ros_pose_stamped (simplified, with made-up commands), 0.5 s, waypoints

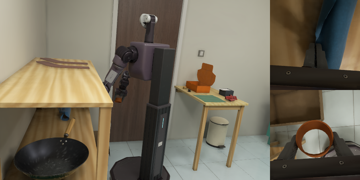R 435 -71 781, 37 -3 -93, -49 -86 -16, 66. L 433 516 783, -8 -16 -98, -51 -84 18, 2. Base. Camera -1060 1257 1409, 67 -70 -25, -70 -71 9
right_pose: {position: {x: 0.4346, y: -0.0711, z: 0.7812}, orientation: {x: -0.945, y: 0.267, z: -0.185, w: 0.035}}
right_gripper: {position: 0.0663}
left_pose: {position: {x: 0.4333, y: 0.5160, z: 0.7828}, orientation: {x: 0.959, y: -0.270, z: -0.015, w: 0.088}}
left_gripper: {position: 0.0017}
base: {forward: 0.0000, left: 0.0000, turn_left: 0.000}

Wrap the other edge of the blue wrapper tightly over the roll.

right_pose: {position: {x: 0.4348, y: -0.0710, z: 0.7811}, orientation: {x: -0.945, y: 0.267, z: -0.185, w: 0.035}}
right_gripper: {position: 0.0636}
left_pose: {position: {x: 0.4306, y: 0.5115, z: 0.7757}, orientation: {x: 0.959, y: -0.270, z: -0.015, w: 0.089}}
left_gripper: {position: 0.0177}
base: {forward: 0.0001, left: -0.0001, turn_left: 0.000}
